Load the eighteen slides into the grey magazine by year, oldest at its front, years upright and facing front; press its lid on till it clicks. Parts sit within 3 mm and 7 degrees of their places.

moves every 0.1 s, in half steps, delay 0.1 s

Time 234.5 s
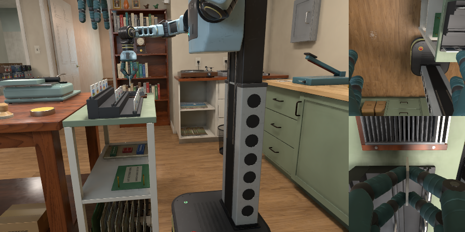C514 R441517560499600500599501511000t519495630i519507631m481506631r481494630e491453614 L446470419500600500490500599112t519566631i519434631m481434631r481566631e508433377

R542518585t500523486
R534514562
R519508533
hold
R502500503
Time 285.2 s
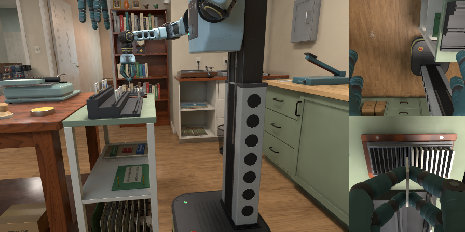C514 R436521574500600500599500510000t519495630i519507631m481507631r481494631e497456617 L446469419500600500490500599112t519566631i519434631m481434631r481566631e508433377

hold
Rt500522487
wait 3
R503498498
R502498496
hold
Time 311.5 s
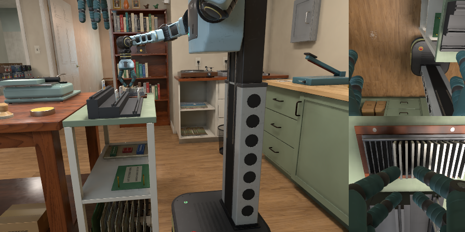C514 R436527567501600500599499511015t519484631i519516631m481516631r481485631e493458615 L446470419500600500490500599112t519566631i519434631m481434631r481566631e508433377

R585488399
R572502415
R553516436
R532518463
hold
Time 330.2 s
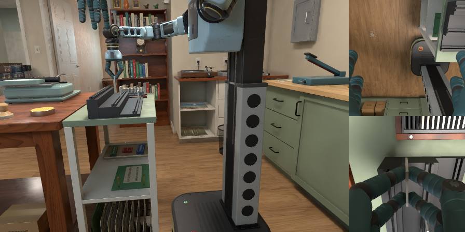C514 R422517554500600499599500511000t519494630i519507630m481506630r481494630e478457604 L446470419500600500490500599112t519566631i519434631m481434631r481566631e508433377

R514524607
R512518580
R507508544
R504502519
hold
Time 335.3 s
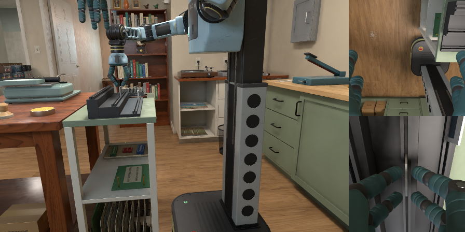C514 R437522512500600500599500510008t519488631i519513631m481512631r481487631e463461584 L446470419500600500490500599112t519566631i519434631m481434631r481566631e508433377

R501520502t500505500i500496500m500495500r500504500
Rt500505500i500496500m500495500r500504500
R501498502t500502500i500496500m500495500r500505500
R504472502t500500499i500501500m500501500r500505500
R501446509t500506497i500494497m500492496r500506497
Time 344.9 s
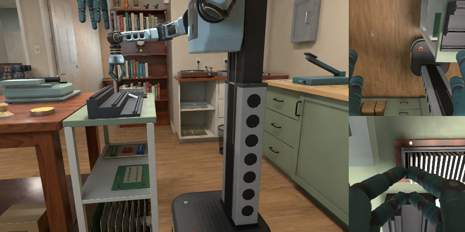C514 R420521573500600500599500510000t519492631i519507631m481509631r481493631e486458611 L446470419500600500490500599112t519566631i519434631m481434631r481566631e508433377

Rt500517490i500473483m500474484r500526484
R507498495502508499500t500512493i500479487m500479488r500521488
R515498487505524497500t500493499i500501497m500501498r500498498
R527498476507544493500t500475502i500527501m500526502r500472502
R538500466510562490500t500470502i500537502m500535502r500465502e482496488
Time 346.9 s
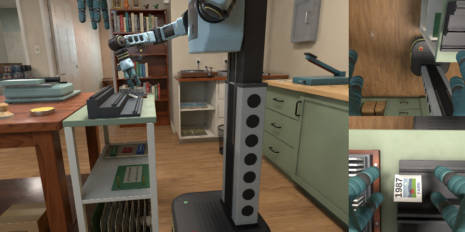C514 R448527550534594505512501401062t519461631i519539631m481539631r481461631e479462604 L446470419500600500490500599112t519566631i519434631m481434631r481566631e508433377

R503500500
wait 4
R501498502
hold
hold
hold
R503518500500502500500
R503536500497502500500e497506495
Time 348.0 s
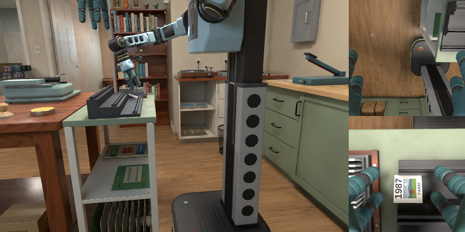C514 R448528550534594505511501401062t519461631i519539631m481539631r481461631e479463604 L446470419500600500490500599112t519566631i519434631m481434631r481566631e508433377

R502546499
R502544499
R502534499
R503524500
R503514500
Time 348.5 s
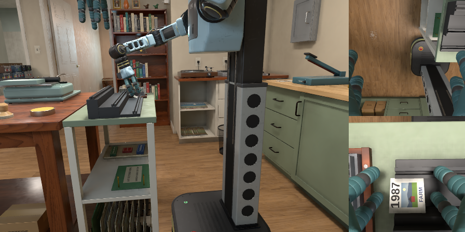C514 R448537550535594504510500401062t519461631i519539631m481539631r481461631e478465603 L446470419500600500490500599112t519566631i519434631m481434631r481566631e508433377

R503508500
hold
hold
hold
Rt500505500i500495500m500495500r500505500
hold
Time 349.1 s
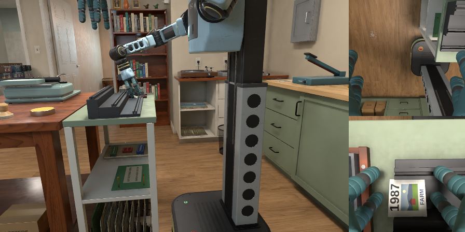C514 R448538550534594504510500401062t519461631i519539631m481539631r481461631e478465603 L446470419500600500490500599112t519566631i519434631m481434631r481566631e508433377

Rt500505500i500495500m500495500
Rt500505500i500495500m500495500r500505500
Rt500505500i500495500m500495500r500505500
Rt500505500i500495500m500495500r500505500
Rt500505500i500495500m500495500r500505500
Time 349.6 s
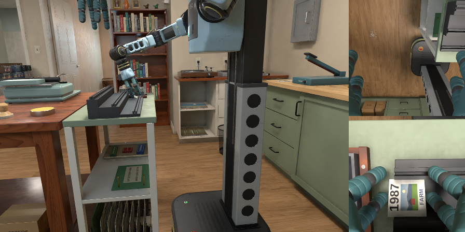C514 R448538550534594504510500401047t519469631i519532631m481532631r481468631e478465603 L446470419500600500490500599112t519566631i519434631m481434631r481566631e508433377

Rt500505500i500495500m500500499r500500499
Rt500505500i500494500
Rt500505500i500494500
Rt500505500i500494500
Rt500505500i500494499
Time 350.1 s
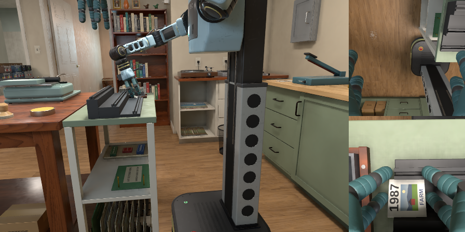C514 R448538550534594504510500401032t519476631i519524631m481532631r481467631e478465603 L446470419500600500490500599112t519566631i519434631m481434631r481566631e508433377

Rt500505500i500494499
Rt500505500i500494500m500500501
Rt500505500
Rt500505500i500496500
Rt500505500i500495500
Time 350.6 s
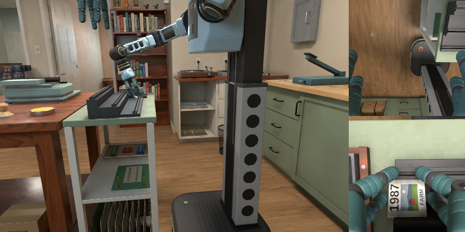C514 R448538550534594504510500401016t519484631i519517631m481533631r481467631e478465603 L446470419500600500490500599112t519566631i519434631m481434631r481566631e508433377

Rt500505500i500495500
Rt500505500i500495500
Rt500505500i500495500
Rt500505500i500495500
Rt500505500i500495500
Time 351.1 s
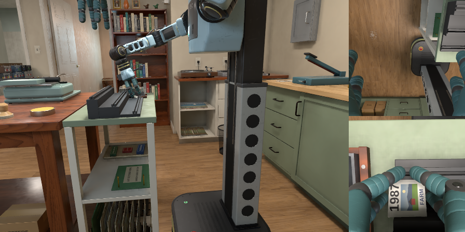C514 R448538550534594504510500401002t519492631i519510631m481533632r481467631e478465603 L446470419500600500490500599112t519566631i519434631m481434631r481566631e508433377

Ri500495500
Rt500502499i500497498m500495499r500504500
Rt500502498i500496497m500494499r500505500
hold
Rt500503499i500495498m500493499r500506500
Rm500494499
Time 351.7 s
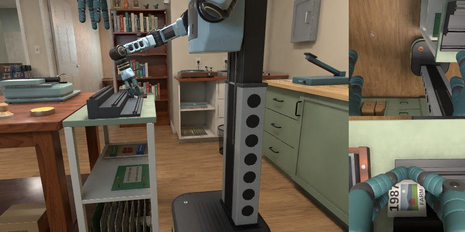C514 R448538550534594504510500401000t519494630i519507630m481531631r481468631e478465603 L446470419500600500490500599112t519566631i519434631m481434631r481566631e508433377

Rm500494499r500506499
Rt500503499
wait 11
Rt500502499
hold
Ri500496498
hold
hold
hold
hold
hold
hold
hold
hold
hold
Rt500502499
hold
hold
hold
hold
hold
hold
hold
R503498500501500504500
R503494500500500507500
R503492500498500511500
R504488499498500514500t500501499
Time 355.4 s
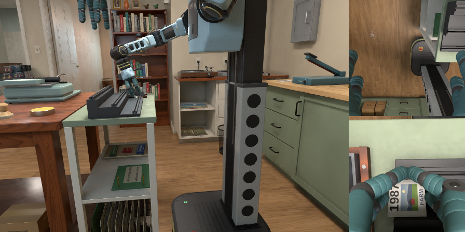C514 R448538550532595504510500401000t519494631i519507630m481531631r481469631e479465603 L446470419500600500490500599112t519566631i519434631m481434631r481566631e508433377

R504482499499500516500i500497498
R504476499499500513500
R503468500499500508500t500502499i500497499
R503462500
R501460502
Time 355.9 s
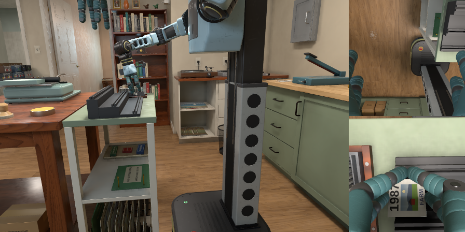C514 R448533550523597502510500401000t519494630i519507630m481531631r481469631e482463607 L446470419500600500490500599112t519566631i519434631m481434631r481566631e508433377

R503464500
R503476500
hold
hold
hold
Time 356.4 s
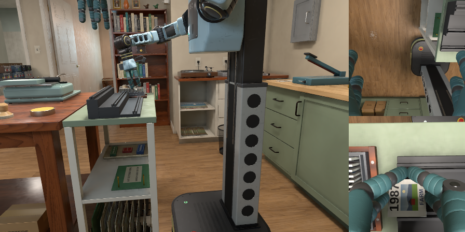C514 R448528550523597502510500401000t519494630i519507630m481531631r481469631e483461608 L446470419500600500490500599112t519566631i519434631m481434631r481566631e508433377

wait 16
Ri500496498
Rt500503499
hold
Ri500496499
Rt500502499
Ri500496499
hold
hold
R507486510501514494500
R512474524500530490500
R520466542499546484500
R526466558498558480500
R532476570497564478500
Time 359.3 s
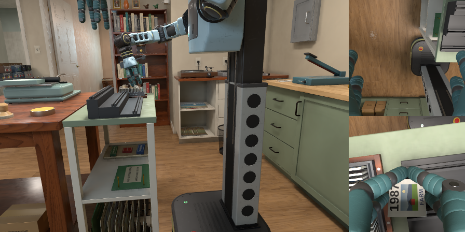C514 R450524553528596498495500400000t519494630i519507631m481531631r481469631e486460610 L446470419500600500490500599112t519566631i519434631m481434631r481566631e508433377

R534486576494566477500
R533494579491566477500i500497498
R533498582490566478500
R533498582486566480500
R534498584486566483500
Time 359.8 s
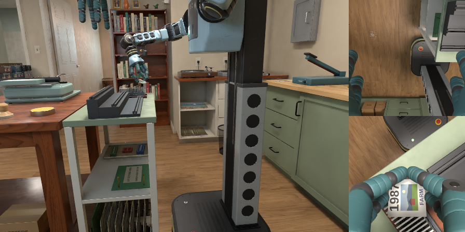C514 R457521570538589476447500415000t519494630i519507630m481531631r481469631e502456619 L446470419500600500490500599112t519566631i519434631m481434631r481566631e508433377

R534502584484566484500
R536510582482566485500
R531526576479566488500e563486507
R528542568480566489500e551494506
R519562552481560494500
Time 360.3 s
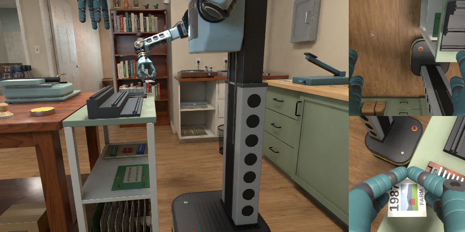C514 R463522587528580447412499453000t519494630i519507630m481531631r481469631e520451623 L446470419500600500490500599112t519566631i519434631m481434631r481566631e508433377

R514572537485552496500
R508570521489538498500
R504560509493524497500
R504542502497512500500
R504530499
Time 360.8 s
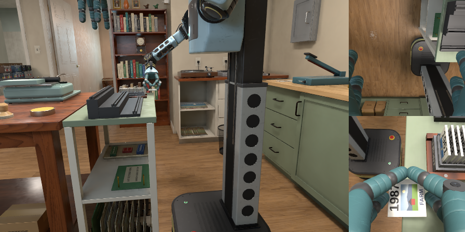C514 R465537595509571430401500487000t519494630i519507630m481531631r481469631e522452623 L446469419500600500490500599112t519566631i519434631m481434631r481566631e507433377

R502518499501502502500
R502510499
R502504499
hold
hold
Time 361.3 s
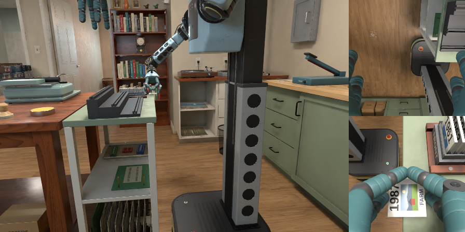C514 R466541595507571430401500490000t519494630i519507630m481531631r481469631e520453623 L446469419500600500490500599112t519566631i519434631m481434631r481566631e507433377

hold
hold
hold
R500498497
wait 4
Rt500501499i500497499
Rt500493502i500506501m500497500r500502500
Rt500478502i500521502m500503500r500497500
Rt500471501i500531501m500507500r500493500
Rt500473499i500527500m500508500r500493500
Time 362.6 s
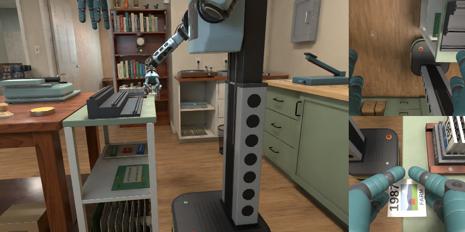C514 R465541595507571430401500490010t519487632i519513631m481532631r481468631e520453623 L446470419500600500490500599112t519566631i519434631m481434631r481566631e507433377

hold
Rt500493499m500503500
hold
hold
Rt500501500i500499500
Ri500499500
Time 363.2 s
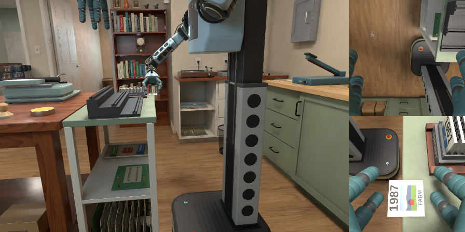C514 R465541595507571430401500490062t519461631i519539631m481539631r481461631e520453623 L446470419500600500490500599112t519566631i519434631m481434631r481566631e507433377

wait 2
R503496498
R503490498
R502476499
R502462499
R503444500
R502434499
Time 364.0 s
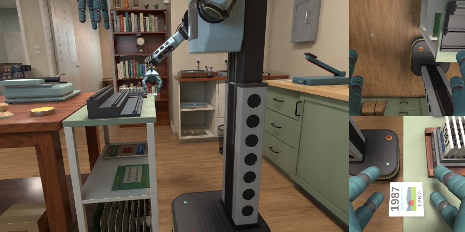C514 R466538595507571430401500490062t519461631i519539631m481539631r481461631e522452623 L446470419500600500490500599112t519566631i519434631m481434631r481566631e507433377

R502448499
R502472499
hold
hold
hold
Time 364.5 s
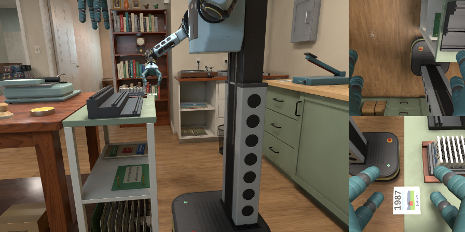C514 R466529595507571430401500490062t519461631i519539631m481539631r481461631e526450623 L446470419500600500490500599112t519566631i519434631m481434631r481566631e507433377

hold
hold
Re489486498
Re482476498
Re479470498
Re479476498
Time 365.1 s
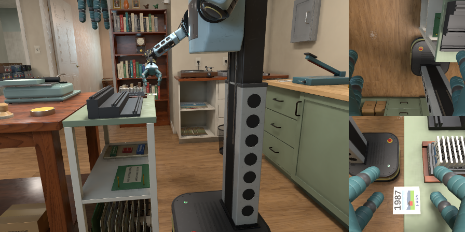C514 R466529595507571430401500490062t519461631i519539631m481539631r481461631e525448623 L446469419500600500490500599112t519566631i519434631m481434631r481566631e507433377

Re481474497
Re475472496
Re472474495
Re471472493
Re470470492
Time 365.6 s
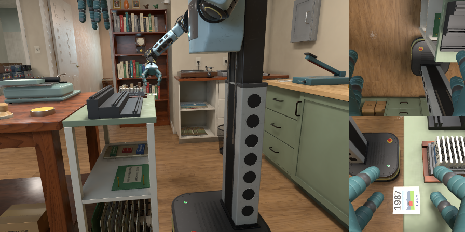C514 R465529595507571430401500490062t519461631i519539631m481539631r481461631e520441622 L446469419500600500490500599112t519566631i519434631m481434631r481566631e507433377

Re466468490
Re462466488
Re457466484
Re452464480
Re447466476
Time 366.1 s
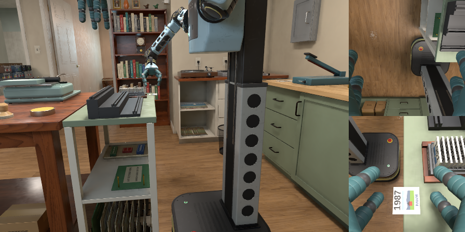C514 R465529595507571430401500490062t519461631i519539631m481539631r481461631e513434619 L446469419500600500490500599112t519566631i519434631m481434631r481566631e507433377

Re442466472
Re435468467
Re432472462
Re430476459
Re429482454
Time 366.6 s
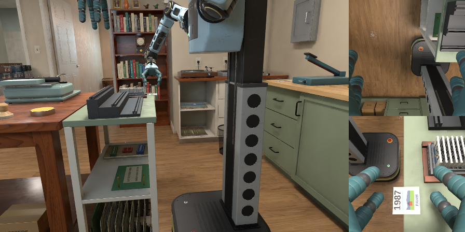C514 R465529595507571430401500490062t519461631i519539631m481539631r481461631e500426613 L446470419500600500490500599112t519566631i519434631m481434631r481566631e507433377

Re426488450
Re425496445
R508492501493500515500t500512500i500488500m500488500r500512500
R519480503483502539500e531498520
R531470505479508557500t500512500i500488500m500488500r500512500e573492544
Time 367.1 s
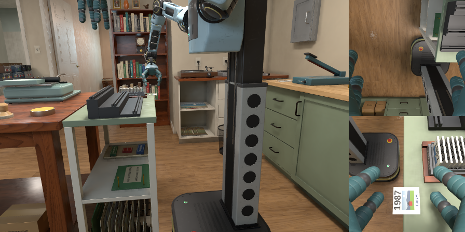C514 R466529595506571429401498490058t519463631i519537631m481537631r481463631e485424603 L446470419500600500490500599112t519566631i519434631m481434631r481566631e508433377

R538468505483514563500t500512500i500488500m500487500r500512500e583486542
R537470504494516558500t500503500i500495499m500495499r500505499
R533472501506518547500t500511497i500483495m500483495r500517495
R530476501512516535500t500502499i500497499m500496499r500503499
R531482503516512526500t500511497i500484495m500484495r500515495
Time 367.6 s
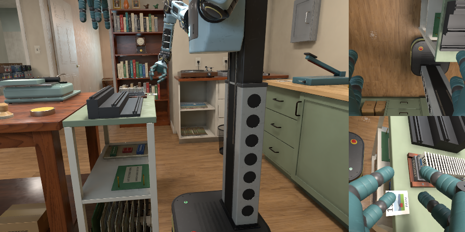C514 R472522596471559425410456501026t519479631i519521630m481521630r481479630e501419610 L446469419500600500490500599112t519566631i519434631m481434631r481566631e508433377

R532488504513506518500t500500502i500502502m500502502r500498502
R532494504507502517500t500505499i500491498m500491498r500509498
R532500504499502520500t500496502i500506503m500507503r500494503
R532508504494504526500
R532516504489510537500m500507502
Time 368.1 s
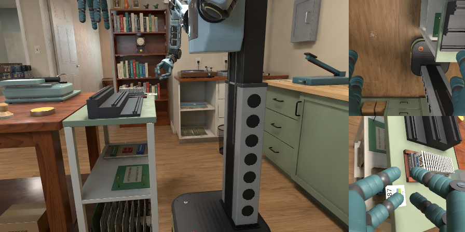C514 R478519597456558432419441502010t519485630i519512629m481511629r481488629e508416610 L446470419500600500490500599112t519566631i519434631m481434631r481566631e507433377

R534524503488520550500r500497501
R531526503495530555500e531582541
R527524501502534552500
R522522500509536548500
R520520498512538545500
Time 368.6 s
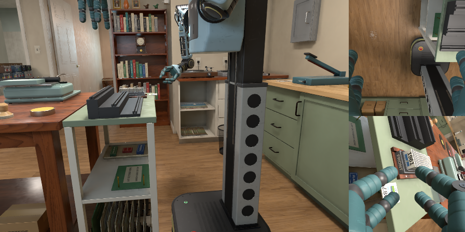C514 R484524599429534438446417517020t519482631i519518631m481518631r481482631e516430619 L446469419500600500490500599112t519566631i519434631m481434631r481566631e507433377

R520520498518540543500
R519520496527546542500
R518520497536550541500
R518522497540554540500
R507536495533544533500
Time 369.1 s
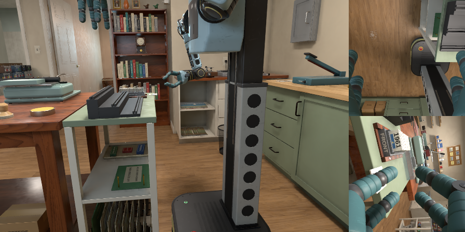C514 R487528599406512469483402514020t519482631i519518631m481518631r481482631e519448622 L446469419500600500490500599112t519566631i519434631m481434631r481566631e507433377

R487562495521526520500
R468582496
R458592495
R452576494
R447546493
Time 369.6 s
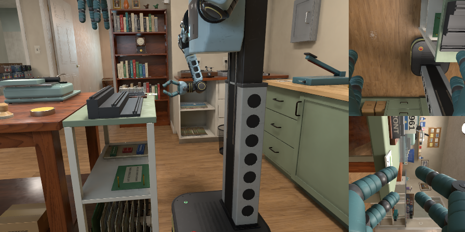C514 R483541599401500489501400500020t519482631i519518631m481518631r481482631e519470620 L446470419500600500490500599112t519566631i519434631m481434631r481566631e507433378

R452518494
hold
hold
R500498500
hold
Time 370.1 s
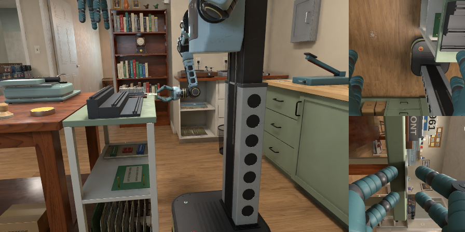C514 R475547598401500490500400500020t519482631i519518631m481518631r481482631e518474619 L446470419500600500490500599112t519566631i519434631m481434631r481566631e507433377

hold
hold
R492498499t500505500i500495500m500495500r500505500
R482496498
R481496497t500505500i500495500
R486498498t500505500i500495500m500495500r500505500
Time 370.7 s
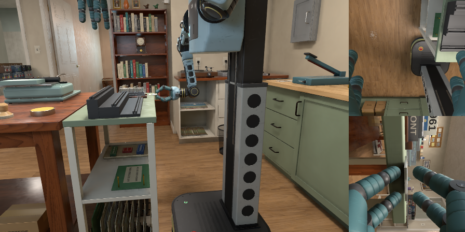C514 R473547598401500490500400500012t519486631i519514631m481514631r481486631e518473619 L446470419500600500490500599112t519566631i519434631m481434631r481566631e507433377

Rt500505500i500495500m500495500r500505500
Rt500505500i500495500r500505500
Rt500505500i500495500m500495500r500505500
Rt500505500i500495500m500495500r500505500
Rt500501500i500499500m500499500r500501500
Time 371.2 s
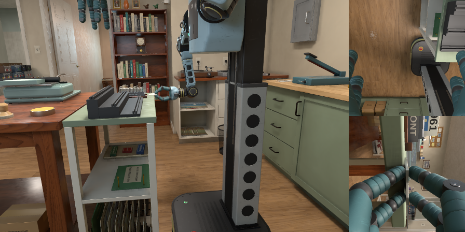C514 R471547597401500490500400500001t519492632i519509632m481509631r481492631e518473619 L446470419500600500490500599112t519566631i519434631m481434631r481566631e507433377

R502498499t500509495i500485492m500487493r500514493
R504490499t500518489i500472482m500474483r500527483
R508484501t500524484i500464473m500466475r500534474
R508484501t500523486i500466475m500468477r500533476
Rt500522486
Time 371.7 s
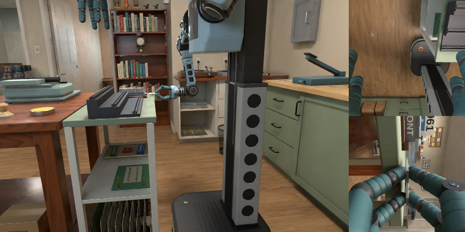C514 R472546598401501490499400500000t519494630i519507631m481507630r481494630e518472620 L446470419500600500490500599112t519566631i519434631m481434631r481566631e507433377

hold
Rm500468477
hold
R503496498498498501500
R510478500496488501500
R517456503492474499500
R522436507490450497500
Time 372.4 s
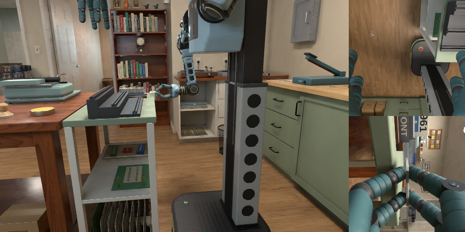C514 R473543598401500486499400502000t519494630i519507631m481507630r481494630e518470620 L446470419500600500490500599112t519566631i519434631m481434631r481566631e507433377

R525424507493430497500
R519418506502410499500
R511416505512398504500
R492422496527396510500
R470430489540402519500
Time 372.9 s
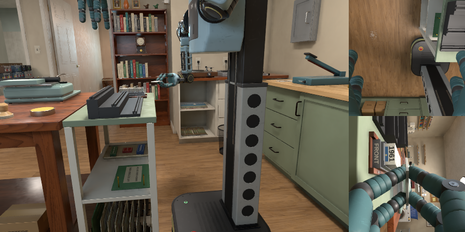C514 R477526597427502432498400500000t519494630i519507631m481507630r481494630e518451623 L446469419500600500490500599112t519566631i519434631m481434631r481566631e507433377

R450446481548412530500
R434460475551420542500
R424474472552426554500
R419482471550432560500
R418488470546436566500
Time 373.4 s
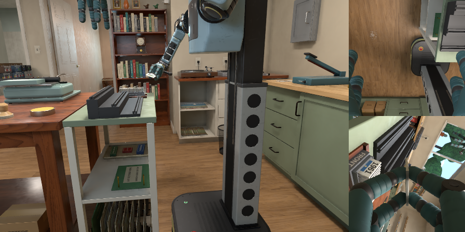C514 R465517592479521404535410473000t519494630i519507631m481507630r481494630e518443622 L446470419500600500490500599112t519566631i519434631m481434631r481566631e507433377

R419490469543436568500
R420490466543436568500
R420490466545434564500
R422490465550432560500
R422490465558432555500
